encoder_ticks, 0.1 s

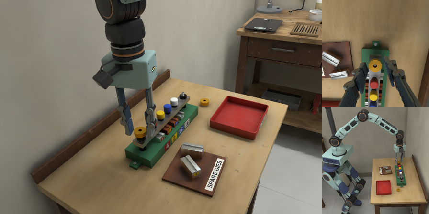R joints -17 47 -8 78 8 56 60, 611 123 100, 0 0 -100, 80 60 0, 40. Torso joints 353. Base. Camera 200 350 465, 67 -48 -56, -62 -78 -7
1854,2584,1952,2930,2134,2684,2735,40,353,0,0,2048

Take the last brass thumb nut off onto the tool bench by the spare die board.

1805,2591,1873,2931,2205,2690,3034,40,353,0,0,2048
